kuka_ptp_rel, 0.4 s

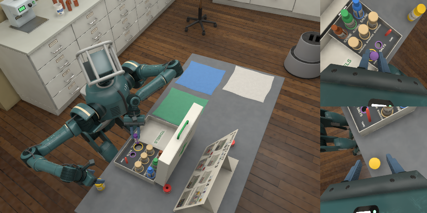R joints 103 107 -86 115 -58 96 -69, 282 -408 116, 7 50 -86, 99 -14 0, 70. L joints 114 10 -91 120 -93 64 56, 307 -115 134, 25 -42 -87, -87 -50 -1, 23. Torso joints 253. Base. Camera 991 -715 1343, -42 52 -74, 82 56 -8

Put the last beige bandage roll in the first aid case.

R: PTP_REL {A1 -1.00, A2 1.78, A3 -1.09, A4 -1.03, A5 -0.92, A6 0.36, A7 -4.20}
L: PTP_REL {A1 -2.79, A2 -5.80, A3 -2.76, A4 -2.83, A5 -5.03, A6 -2.39, A7 1.39}
L: GRIP(18.2)
